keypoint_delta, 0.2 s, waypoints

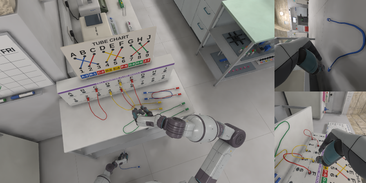R 14 896 323, -29 50 82, -95 -5 -30, 8, tips 21 38 153, 23 78 155, 9 55 92. L -143 1930 168, 6 64 76, -100 7 3, 7, tips 22 -38 153, 23 -78 155, 9 -54 93. Base. Camera 2002, 0 90 44, 100 0 0

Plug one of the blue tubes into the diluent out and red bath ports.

R500500500t500500500i500500500m500500500 L503518535498500500498500500t500501500i500500500m500500499 B500500500
